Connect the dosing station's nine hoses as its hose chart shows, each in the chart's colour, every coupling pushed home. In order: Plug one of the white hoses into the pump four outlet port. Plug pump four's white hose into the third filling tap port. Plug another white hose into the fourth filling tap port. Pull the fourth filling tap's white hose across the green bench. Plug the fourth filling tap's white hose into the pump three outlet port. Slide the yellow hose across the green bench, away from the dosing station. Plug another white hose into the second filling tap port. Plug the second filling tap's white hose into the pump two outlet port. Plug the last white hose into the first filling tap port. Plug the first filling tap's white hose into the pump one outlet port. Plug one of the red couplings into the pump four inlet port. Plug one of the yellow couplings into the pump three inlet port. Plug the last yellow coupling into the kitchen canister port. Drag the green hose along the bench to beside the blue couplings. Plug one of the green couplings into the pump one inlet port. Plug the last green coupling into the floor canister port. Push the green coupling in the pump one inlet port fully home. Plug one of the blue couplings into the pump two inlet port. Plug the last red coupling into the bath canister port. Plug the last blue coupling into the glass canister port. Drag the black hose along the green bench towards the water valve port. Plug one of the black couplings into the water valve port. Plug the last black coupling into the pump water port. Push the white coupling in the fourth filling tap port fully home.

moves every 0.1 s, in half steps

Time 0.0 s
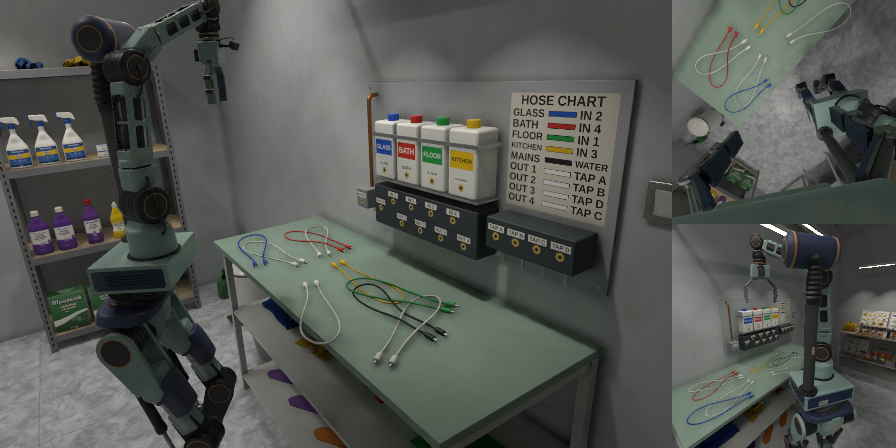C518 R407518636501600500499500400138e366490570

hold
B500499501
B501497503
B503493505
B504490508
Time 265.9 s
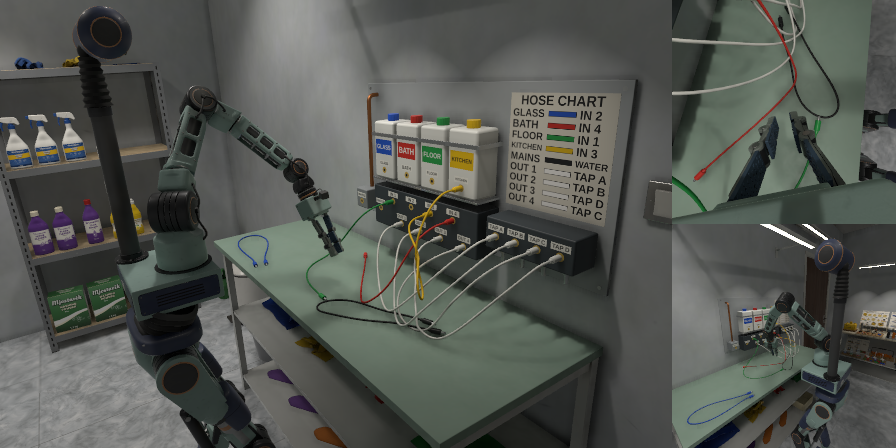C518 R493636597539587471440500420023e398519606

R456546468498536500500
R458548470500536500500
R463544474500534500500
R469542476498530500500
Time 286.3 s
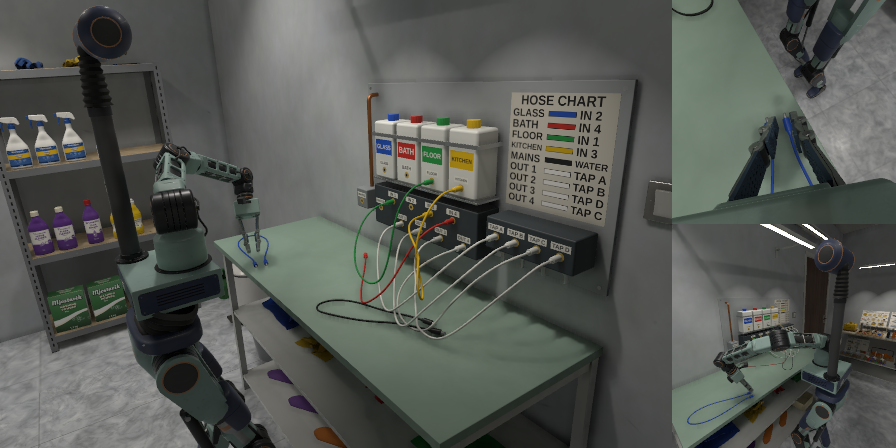C518 R415654662514587452404500471023e365561624

R498502500500500500500
hold
hold
R502518500500496500500
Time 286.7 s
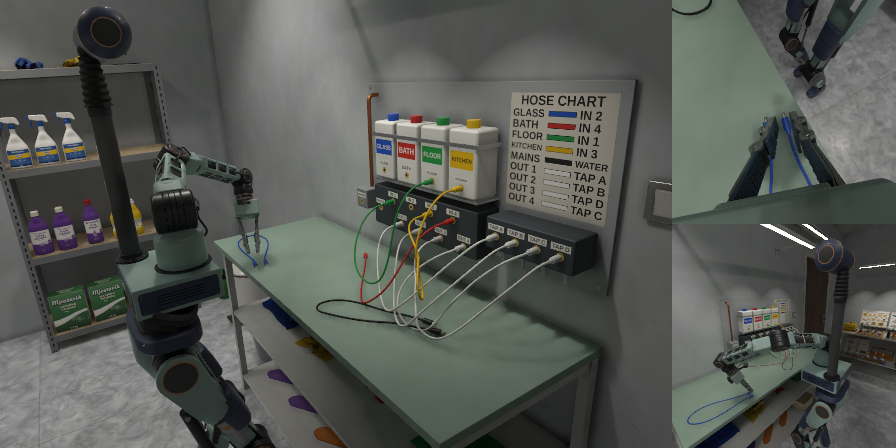C518 R415654662514586452404500471023e365562624

R502538500500492500500
R502544500
R502538500502498500500
R500532500502498500500
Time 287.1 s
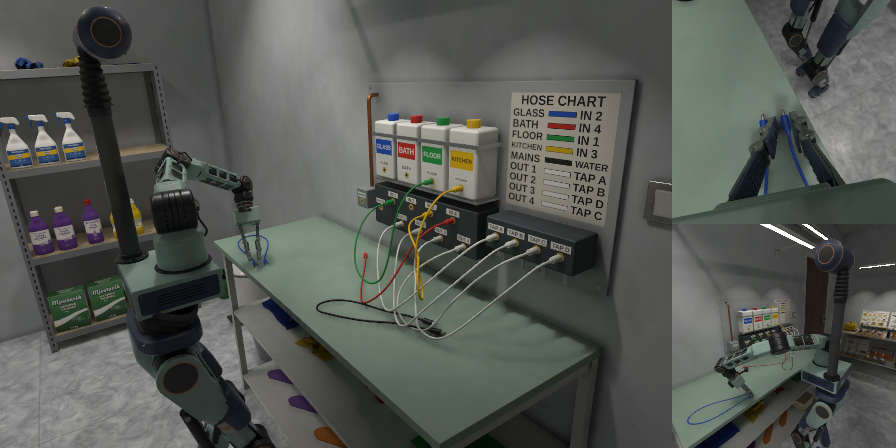C518 R415663662516587453405500467023e365566625

R500524500
R500512500
hold
hold
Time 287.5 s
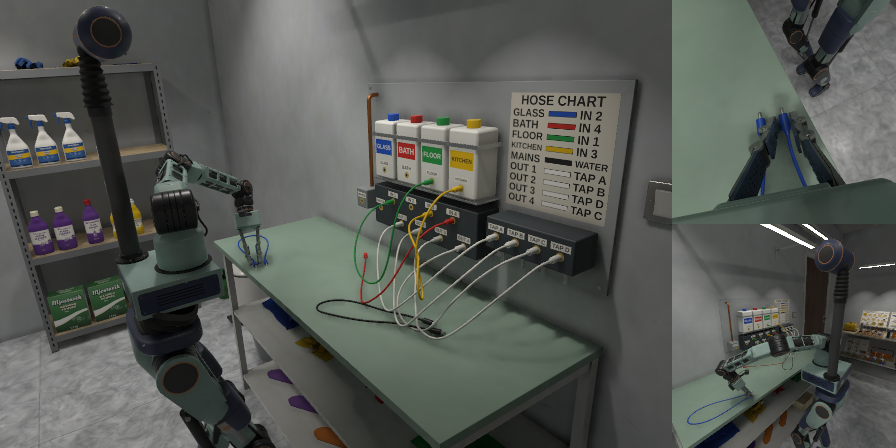C518 R415666662517587453406500467023e365568625

R500500500500500500492
hold
hold
hold
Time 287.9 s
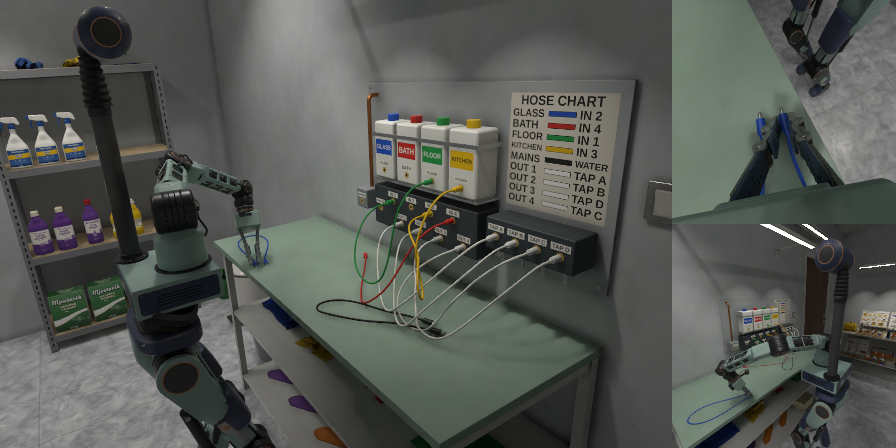C518 R415666662517587453406500467016e365568625

R500506500
R500518500
R500522500
R500516500
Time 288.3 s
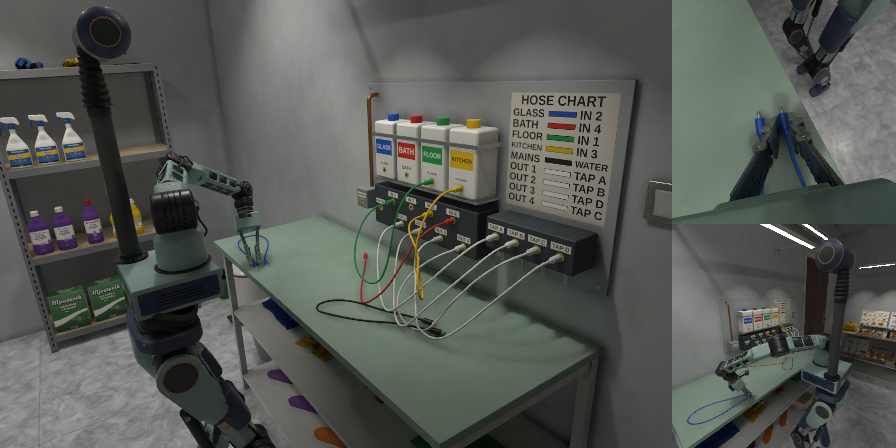C518 R415667662517587453406501467016e365569625

R500516500500500502492
R500516500500500502492
R500516500500500500492
hold
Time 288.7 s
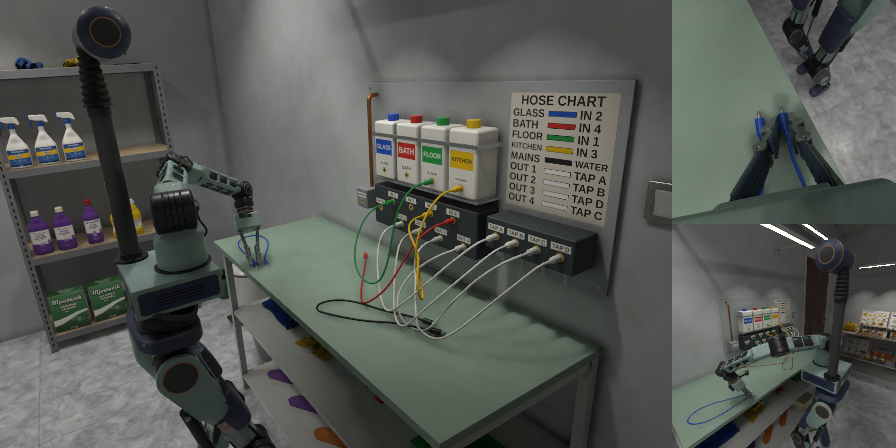C518 R415667662517586453406501467015e366569625

hold
hold
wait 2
R502486498
R504454498
